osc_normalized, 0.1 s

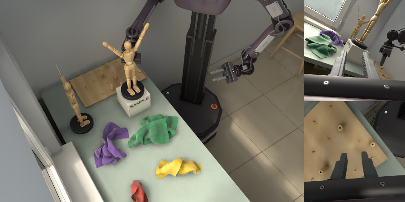R 206 -336 836, -23 -13 -96, -31 95 -6, 27. L 192 151 911, 64 -76 12, -72 -54 43, 30. Base. Camera 1319 219 2207, -54 -21 -82, -34 94 -2

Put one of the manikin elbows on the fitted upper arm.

[-0.059, 0.065, -0.052, 0.015, 0.055, -0.013, 0.50, 0.000, 0.000, 0.000, 0.000, 0.000, 0.000, 0.46, 0.000, 0.000, 0.000]
